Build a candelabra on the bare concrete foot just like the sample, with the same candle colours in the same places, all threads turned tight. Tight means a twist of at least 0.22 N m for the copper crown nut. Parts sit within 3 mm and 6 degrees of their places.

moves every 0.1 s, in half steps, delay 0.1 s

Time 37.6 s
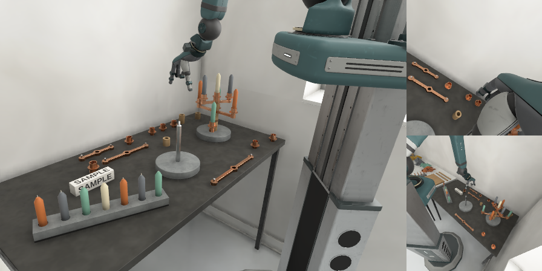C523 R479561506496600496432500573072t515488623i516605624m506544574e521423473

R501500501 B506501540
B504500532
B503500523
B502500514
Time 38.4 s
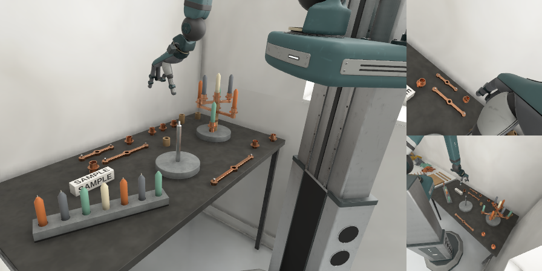C523 R466561490497600496422500563072t515488623i516605624m506544574e512424464

R494502500 B531499450
R496502501500502500500 B538498437
R500500503 B543497429
B547497425
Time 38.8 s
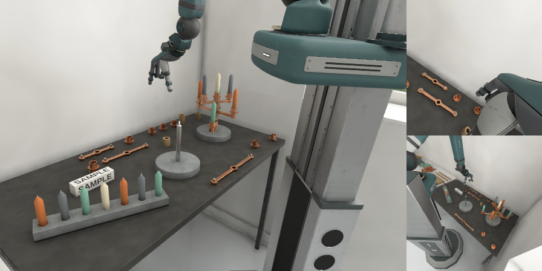C523 R463561503496600496431500572072t515488623i516605624m506544574e505424471

B549497423
R499502501 B549497424
B546497427
B542497433
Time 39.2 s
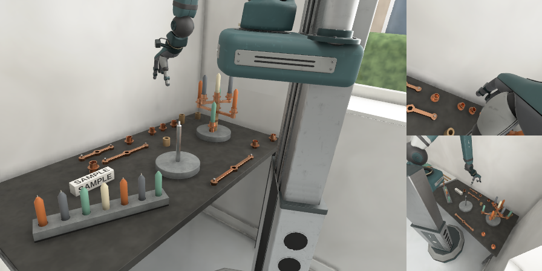C523 R462561522495600497446500584072t515488623i516605624m506544574e496424484

B536498443
R501498499 B528498456
B519499471
R503498497 B509499485
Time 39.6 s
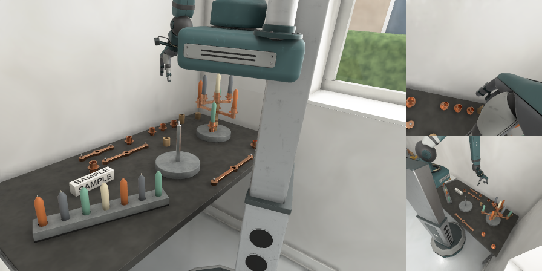C523 R464561542495600498464500593072t515488623i516605624m506544574e491424496

R500498497
hold
hold
hold
